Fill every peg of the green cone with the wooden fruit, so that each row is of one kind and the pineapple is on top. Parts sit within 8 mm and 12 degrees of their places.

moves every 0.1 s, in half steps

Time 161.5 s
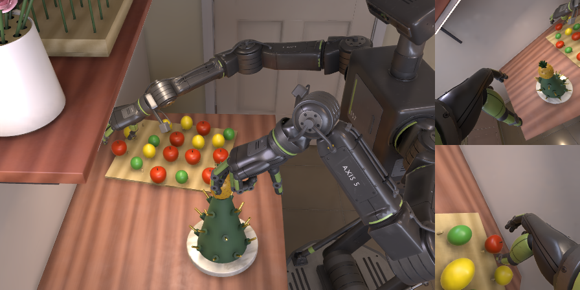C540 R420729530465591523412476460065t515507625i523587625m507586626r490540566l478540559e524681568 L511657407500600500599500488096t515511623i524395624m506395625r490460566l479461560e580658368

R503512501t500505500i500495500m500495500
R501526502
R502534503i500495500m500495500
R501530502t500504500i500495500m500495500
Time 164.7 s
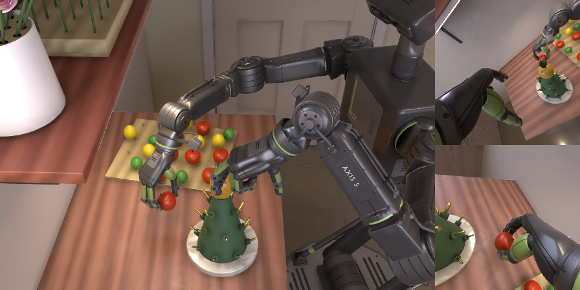C540 R464722457521597490425509435041t515517625i524572625m506573626r490543556l478542551e521678538 L511657407500600500599500488096t515511623i524395624m506395625r490460566l479461560e580658368

R525500445485484483500
R522504454488484484500e513494436
R520508472492490491500e507496461
R518508487495496496500e502500487
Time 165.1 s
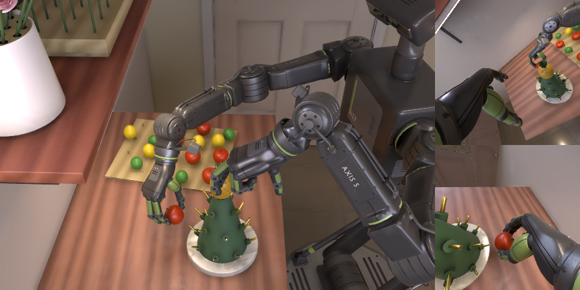C540 R469724447531594485433511427041t515517625i524572625m506573626r490543556l478542551e523678527 L511657407500600500599500488096t515511623i524395624m506395625r490460566l479461560e580658368

R512506497497498499500
R508504502
R505500501500500500500
hold
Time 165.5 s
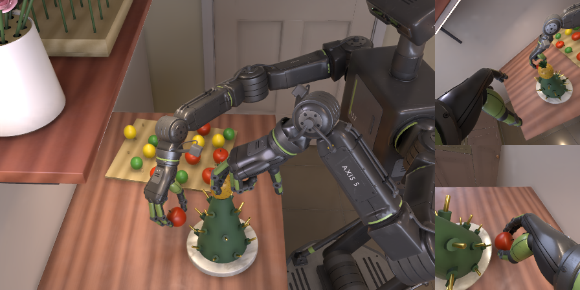C540 R470725447532594485433511427041t515517625i524572625m506573626r490543556l478542551e523679527 L511657407500600500599500488096t515511623i524395624m506395625r490460566l479461560e580658368

hold
hold
R503496505
hold
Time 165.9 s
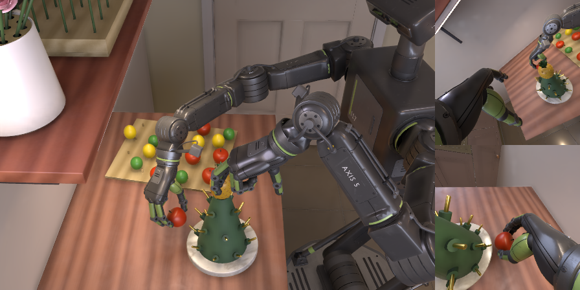C540 R470725447532594485433511427041t515517625i524572625m506573626r490543556l478542551e523679527 L511657407500600500599500488096t515511623i524395624m506395625r490460566l479461560e580658368

hold
R512500500
R520502498502498499500
R520506498
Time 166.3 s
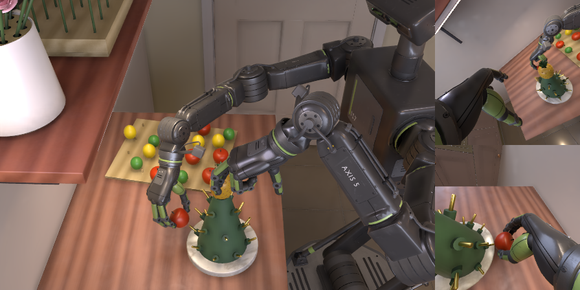C540 R472725446532594486434512426041t515517625i524572625m506573626r490543556l478542551e523679528 L511657407500600500599500488096t515511623i524395624m506395625r490460566l479461560e580658368

R516506500
R514508501
R514510501
R515510498
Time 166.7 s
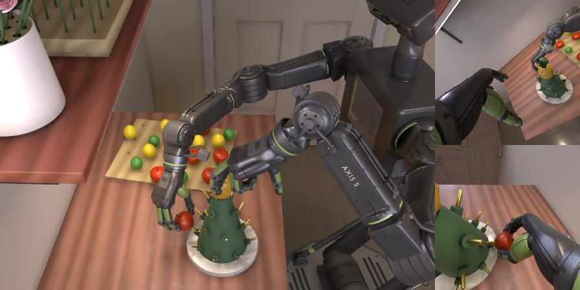C540 R474728446532594486434512426041t515517625i524572625m506573626r490543556l478542551e522681530 L511657407500600500599500488096t515511623i524395624m506395625r490460566l479461560e580658368

R515510498
R518512499499500498500e500504504
R516510500
R510504501
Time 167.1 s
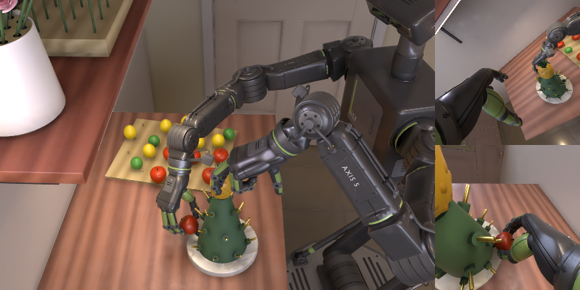C540 R477731445533593486434512426041t515517625i524572626m506573626r490543556l478542551e522682532 L511657407500600500599500488096t515511623i524395624m506395625r490460566l479461560e580658368

hold
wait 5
Rt500511498i499495499m501494498
R499496503t500503500i500499500m500498500
Rt500499500i500501500m500501500
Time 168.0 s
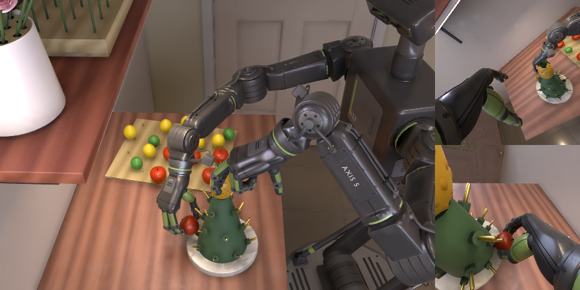C540 R477731445533593486434512426042t515516625i524573626m507573626r490543556l478542551e522682532 L511657407500600500599500488096t515511623i524395624m506395625r490460566l479461560e580658368

R499494503t500497500i500504500m499503500
R500492504t500495500i500507500m500507500
R496490505t500492499i500510499m500511499r500498504l500500503
R488482507t500496500i500507500m500508500r500499504l501498505
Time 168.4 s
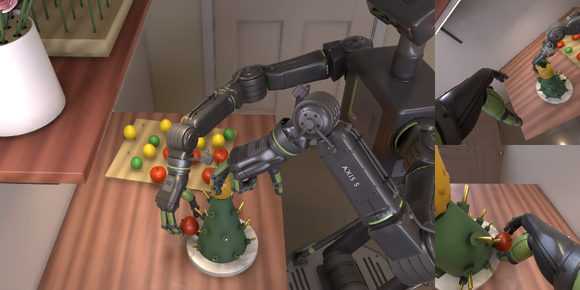C540 R476730445533593486434512426054t515511625i524580625m506580626r490542557l478542552e522682532 L511657407500600500599500488096t515511623i524395624m506395625r490460566l479461560e580658368

R478474511r500498507l500499503
R472468526500504504500t500501500m501500500l501498505
R470472544501508509500m500499500r500499505
R474486569500512512500r500500502
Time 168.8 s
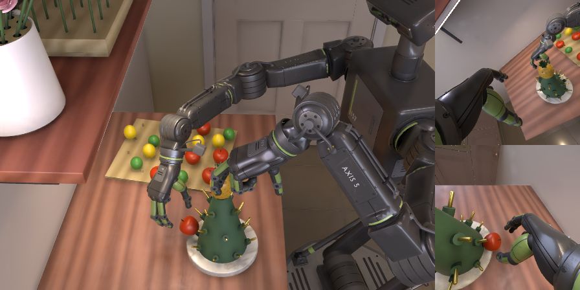C540 R470724450530594485431510428059t515510625i524583626m506584626r490540564l479539558e522679534 L511657407500600500599500488096t515511623i524395624m506395625r490460566l479461560e580658368

R481504589501516513500r500500502l500500502e491498594
R478510600506520513500e497496593
R474508600508522514500e504496580
R467504597510522513500e505494562
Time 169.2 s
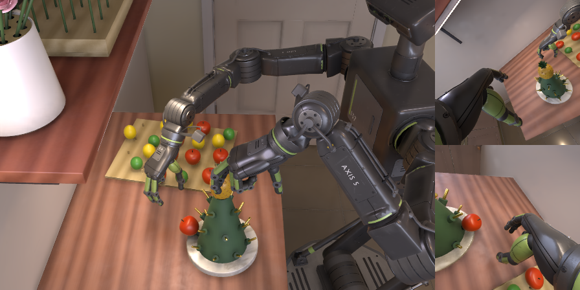C540 R464726470518597485421505439058t515510624i524583626m506583626r490540566l479539559e521678554 L511657407500600500599500488096t515511623i524395624m506395625r490460566l479461560e580658368

R459502595512522512500e507490550
R455498592513524511500e508486540
R452496592513524511500e503486528
R449496589513524511500e502488520
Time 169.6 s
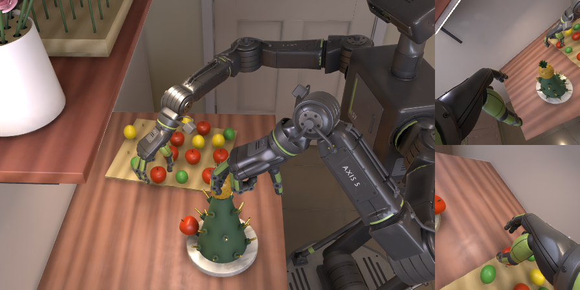C540 R453727490507599492411503454058t515510624i524583626m506583626r490540566l479539560e522675563 L511657407500600500599500488096t515511623i524395624m506395625r490460566l479461560e581658368

R446496584513522511500
R448494576511516510500
R451498569509512507500
R455502557
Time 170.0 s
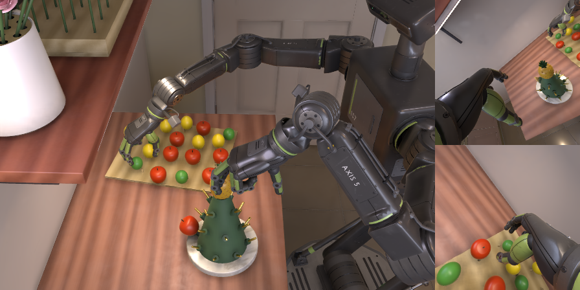C540 R441726507500600500406500467058t515510624i524583626m506583626r490540566l479539560e522674565 L511657407500600500599500488096t515511623i524395624m506395625r490460566l479461560e580658368

R464508545
R478516530
R490518515
R499514505
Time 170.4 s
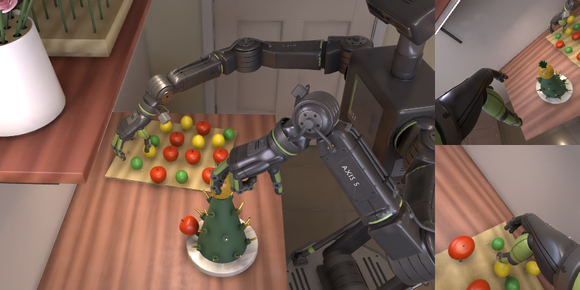C540 R435730513500600500406500467058t515510624i524583626m506583626r490540566l479539560e522677563 L511657407500600500599500488096t515511623i524395624m506395625r490460566l479461560e580658368

R502506503
hold
hold
hold
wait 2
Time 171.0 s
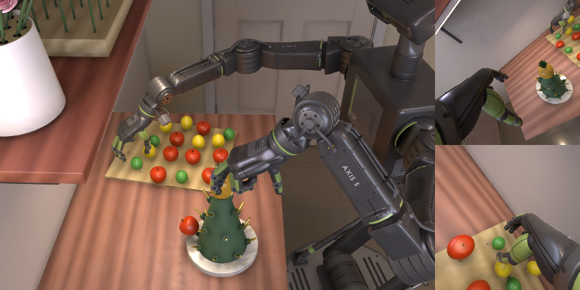C540 R435731513500600500406500467058t515510624i524583626m506583626r490540566l479539560e522677563 L511657407500600500599500488096t515511623i524395624m506395625r490460566l479461560e580658368

R503512501t500503500i500497500m500496500
R503526501t500505500i500495500m500495500
R503530501m500494500
R505528501t500504500i500495500m500494500
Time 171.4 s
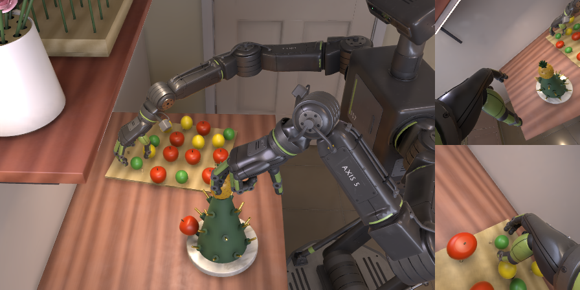C540 R435736513500600500406500467049t515514625i524579626m506578626r490540566l479539560e522680563 L511657407500600500599500488096t515511623i524395624m506395625r490460566l479461560e580658368

R505522501t500504500i500495500m500494500
R504514502t500504500i500494500m500494500
R503506501t500504500i500494500m500494500
Rt500504500i500494500m500494500
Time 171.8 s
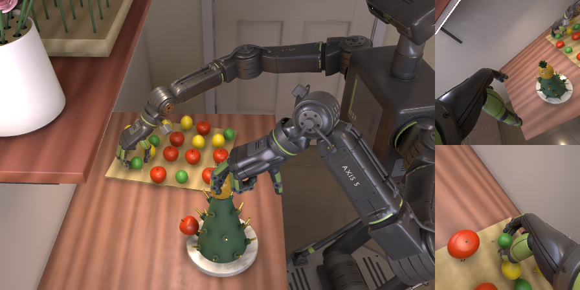C540 R435739513500600500406500467038t515518625i524572626m506570626r490540566l479539560e523682562 L511657407500600500599500488096t515511623i524395624m506395625r490460566l479461560e580658368

Rt500505500i500494500m500494500
Rt500505500i500494500m500494500
Rt499500500i500494500m500499499
Rt500502500i500498500m500498499
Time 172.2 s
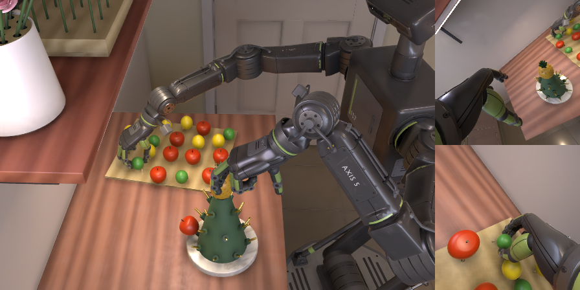C540 R435739513500600500406500467031t515520625i524566626m506566626r490540566l479539560e523682562 L511657407500600500599500488096t515511623i524395624m506395625r490460566l479461560e580658368

Rt501510498i499496499m500495498r500500499l500500499
R501494502t502518496i499494498m500492497r500500497l500500497
R501480502t502516497i499494498m500493498l501500497e499486498
R504462500t501515497i499492498m500492498r500500497e497476502
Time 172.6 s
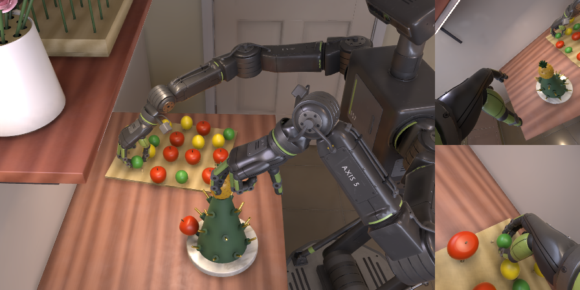C540 R435737513500600500406500467029t515522624i524566626m506565625r490540563l479539557e522680562 L511657407500600500599500488096t515511623i524395624m506395625r490460566l479461560e580658368

R513450490496498498500t501515497r500500497l501501498
R525448476492494495500m500492497l500500498
R537456461486490492500t501516497r500500497l500500498
R547462446478486487500m500492497r500500497l500500498
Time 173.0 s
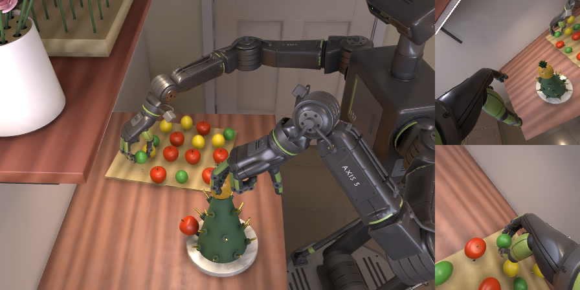C540 R441727506505600492408502462028t515522625i524566626m506565625r491540560l479540555e523676565 L511657407500600500599500488096t515511623i524395624m506395625r490460566l479461560e580658368

R552468436476484484500t501517496l500501498
R555468432476484484500t501518496i498491498m500491497r500501497l500501498
R557466428479484485500i498491497l500501498
R557460428479484485500t501519495e496496486
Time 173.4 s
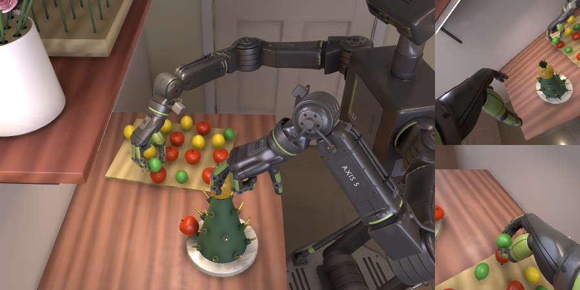C540 R453720490518596478413505450028t515522625i524566626m506564626r491541557l479541552e523677565 L511657407500600500599500488096t515511623i524395624m506395625r490460566l479461560e580658368

R554456428479486485500t501520495i499490497m499490496r499501499l500501499e497494483
R553452429479486485500e496496477
R552452431481484484500r499501499e494496471
R548446432481484484500t502520495r500502499
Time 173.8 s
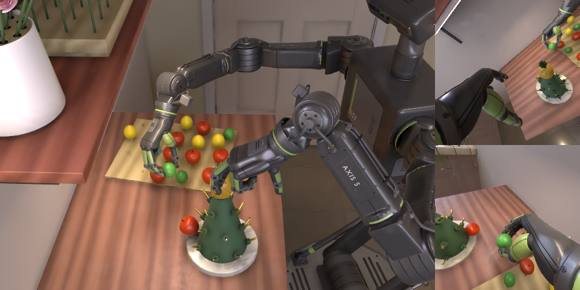C540 R465710474533589467420507440028t515522625i524566625m506564625r490542556l478542551e522675561 L511657407500600500599500488096t515511623i524395624m506395625r490460566l479461560e581658368

R547446434481484484500
R545444438479484485500
R541450445481486484500
R536456451482486483500
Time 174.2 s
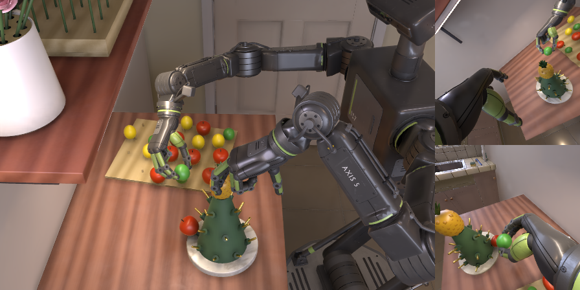C540 R475698461547578460429507430028t515522625i524566625m506564625r490543556l478542551e521675553 L511657407500600500599500488096t515511623i524395624m506395625r490460566l479461560e580658368

R531464455484486484500
R529476464486490488500
R527492475491494493500
R523504484
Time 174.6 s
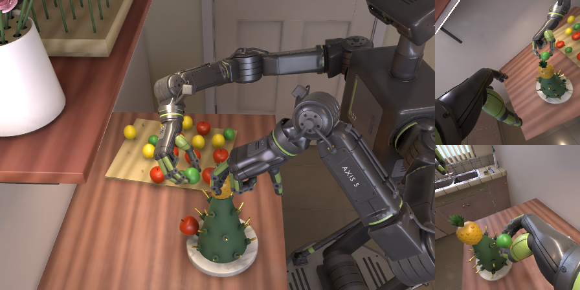C540 R481694453556571457434507425028t515522625i524566625m506564625r490543556l478542551e520676547 L511657407500600500599500488096t515511623i524395624m506395625r490460566l479461560e580658368

R513506494
R504502500499500498500
R503500501
hold
